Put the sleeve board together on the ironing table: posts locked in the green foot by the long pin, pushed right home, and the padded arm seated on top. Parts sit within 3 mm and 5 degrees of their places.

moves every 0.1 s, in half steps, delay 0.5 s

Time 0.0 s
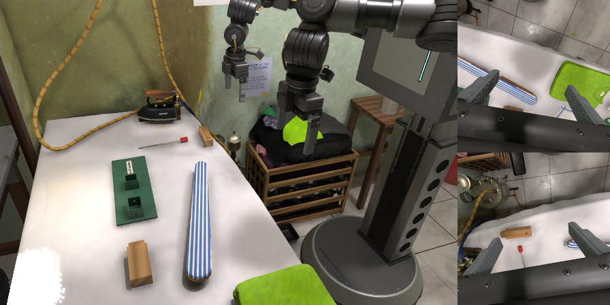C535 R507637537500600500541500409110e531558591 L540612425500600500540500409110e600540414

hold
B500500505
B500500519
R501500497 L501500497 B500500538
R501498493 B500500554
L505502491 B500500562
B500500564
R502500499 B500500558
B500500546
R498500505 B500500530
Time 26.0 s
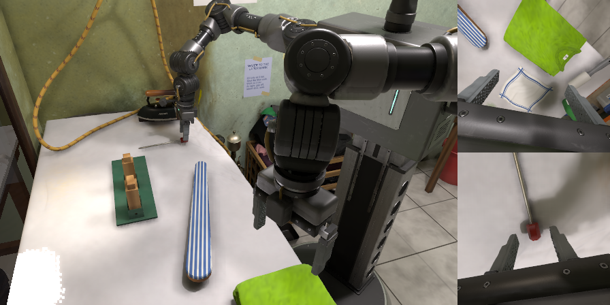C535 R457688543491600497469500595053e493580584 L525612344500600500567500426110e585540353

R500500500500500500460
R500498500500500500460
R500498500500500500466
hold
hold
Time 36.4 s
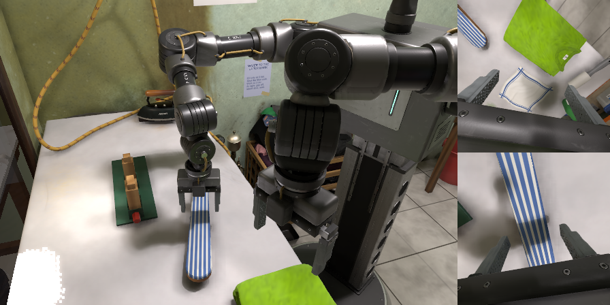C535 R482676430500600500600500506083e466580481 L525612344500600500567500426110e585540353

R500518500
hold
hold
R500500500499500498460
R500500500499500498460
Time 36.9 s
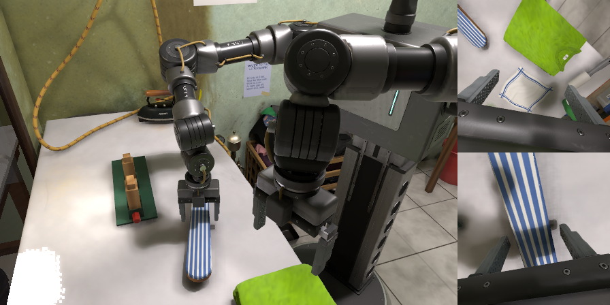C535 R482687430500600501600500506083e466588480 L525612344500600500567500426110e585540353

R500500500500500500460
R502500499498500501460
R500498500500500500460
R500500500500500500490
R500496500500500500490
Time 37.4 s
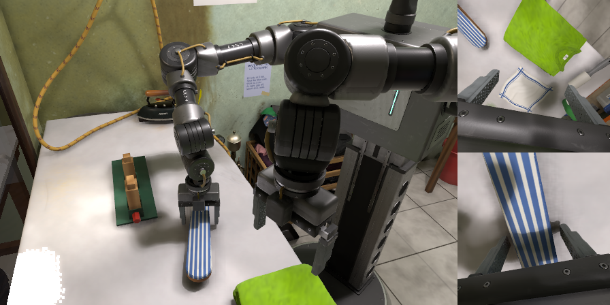C535 R482688430501600500600499506077e466589481 L525612344500600500567500426110e585540353

R500476500500500500490
R500450500e496462501
R502420499e494442507
R500404500e494434513
R489398509498498501500e495428524
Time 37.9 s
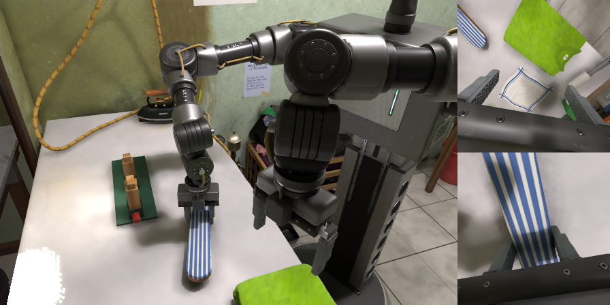C535 R482688430500600500600500506056e466589481 L525612344500600500567500426110e585540353

R471406520500496500500e496416532
R453420534500492500500e495426545
R438434544500492500500e492446559
R430444550500492500500e492458566
R424450552500492500500
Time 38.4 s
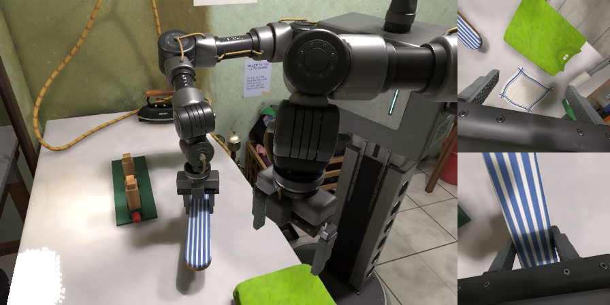C535 R481672430500600500600500506056e465576484 L525612344500600500567500426110e585540353

R425456554500492500500
R423460555500492500500
R423464555501492502500
R421468556501492502500
R420472558501492502500e501486540
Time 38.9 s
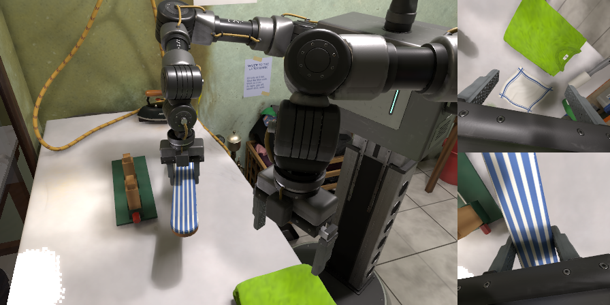C535 R467655440501600500599499513056e463562498 L525612344500600500567500426110e585540353

R417478557500492500500e502490536
R420484558500492500500e502492525
R420492558501492502500e501498519
R421506556501492502500e499508513
R430522550501492502500e496516501
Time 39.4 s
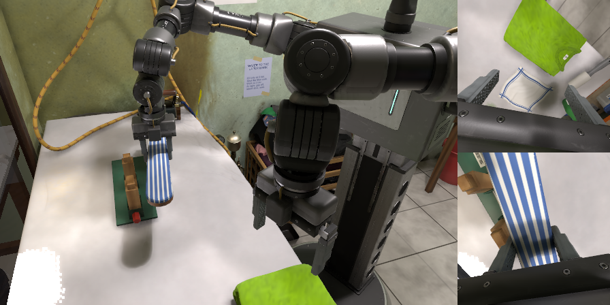C535 R447646454501600500598499521056e463558511 L525612344500600500567500426110e585540353

R451538535e494530500
R476542516501498502500e494532500
R494528502e496522501
Re500504500
hold
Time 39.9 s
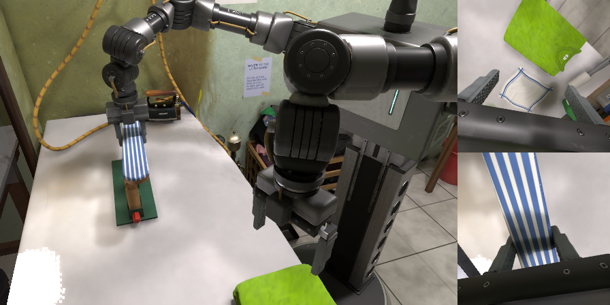C535 R427645469501600500596499529056e463559515 L525612344500600500567500426110e585540353

R502494499
hold
R501500502
R501504502499500498500
R501508502
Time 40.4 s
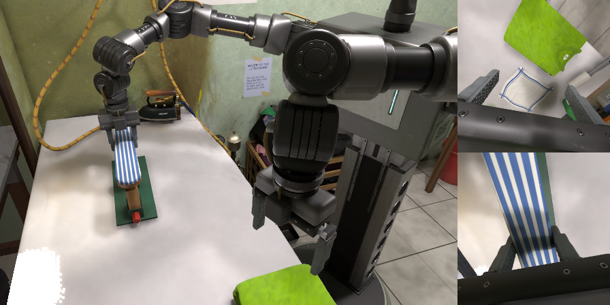C535 R422652472500600500595500531056e462564514 L525613344500600500567500426110e585540353

R503510501
R502512499
R502514499
R502518499
R502522499
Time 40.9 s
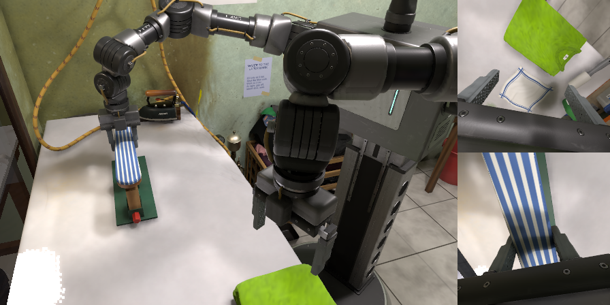C535 R422653472501600500595499531056e462564514 L525612344500600500567500426110e585540353

R502518499
hold
hold
hold
hold
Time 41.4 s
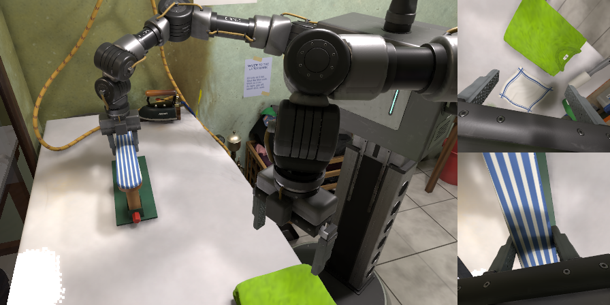C535 R422658472501600500595499531056e461567514 L525612344500600500567500426110e585540353

R500502500500500500524
hold
hold
hold
hold
hold
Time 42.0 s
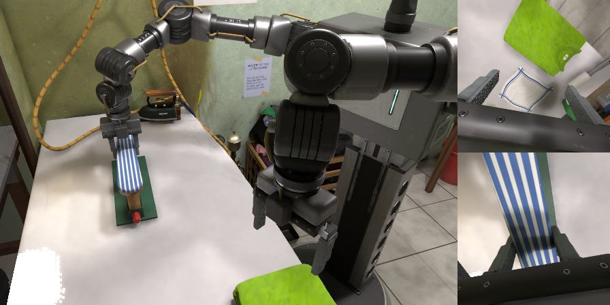C535 R422659472501600500595499531056e461568514 L525612344500600500567500426110e585540353

R503486501
R501464502
R500434500
R500408500
R502392499500500500531e513436501
R502388499e517428495
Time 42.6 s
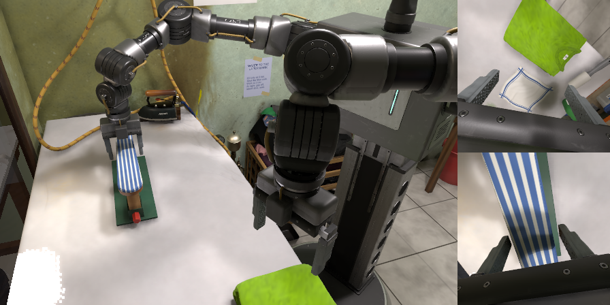C535 R422660472501600500595499531080e461568514 L525612344500600500567500426110e585540353

R500402500e519432488
R500424500e515452490
R500454500e511468491
Re505488496
hold
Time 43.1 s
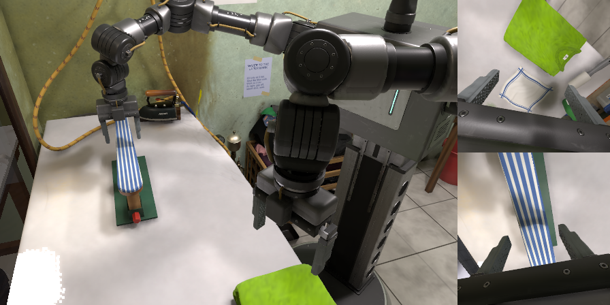C535 R422639472500600500595500531080e464555515 L525612344500600500567500426110e585540353

hold
hold
hold
hold
hold
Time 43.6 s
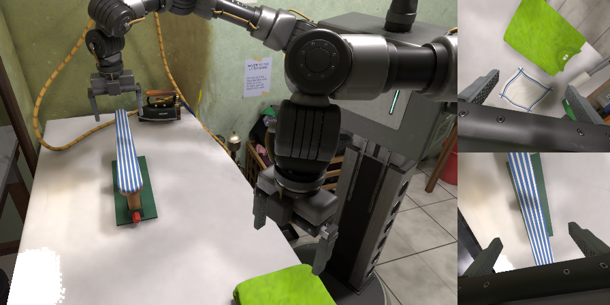C535 R422625472501600500595499531110e466548514 L525612344500600500567500426110e585540353

hold
hold
hold
hold
hold
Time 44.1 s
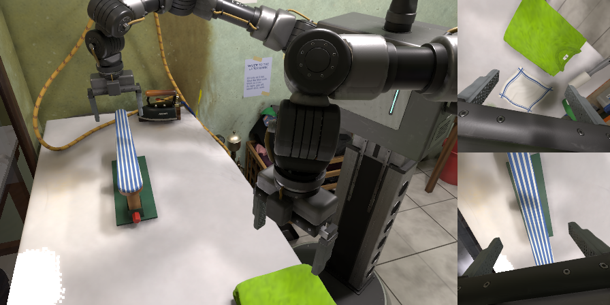C535 R422626472501600500595499531110e466548514 L525612344500600500567500426110e585540353

hold
R500498500
hold
hold
hold
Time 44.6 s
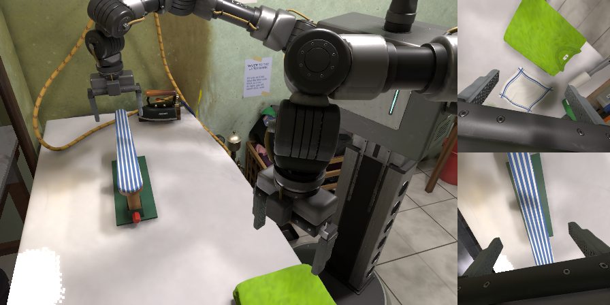C535 R422626472501600500595499531110e466548513 L525612344500600500567500426110e585540353

done
